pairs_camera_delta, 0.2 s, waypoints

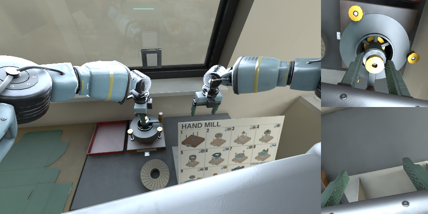R 217 29 641, 1 72 70, 100 -7 6, 97. L -80 53 617, 1 71 71, 2 -71 71, 40. Base. Head -12 45. Camera 1434, 0 -71 -71

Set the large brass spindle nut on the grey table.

R: position x=+0 y=+0 z=+0 | L: position x=+0 y=-1 z=+1 rotation rx=+0.0 ry=+20.5 rz=+20.5 | base forward=+0 left=+0 turn_left=+0.0 | head pan=+0.1 tilt=+0.0
